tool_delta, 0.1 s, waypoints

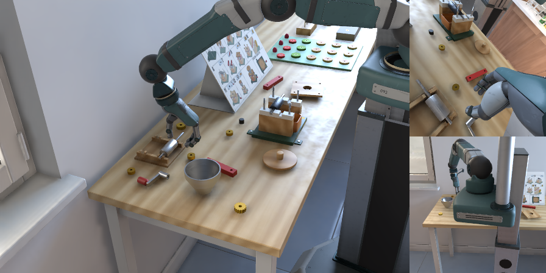R -107 741 1138, -28 95 15, 92 31 -22, 40, tips 15 20 124, 21 74 125, 4 74 125. Base. Camera 849, -3 54 84, 100 5 0

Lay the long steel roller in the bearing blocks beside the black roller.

R499499502500500500501t500500500i500500500m500500500 B515500477
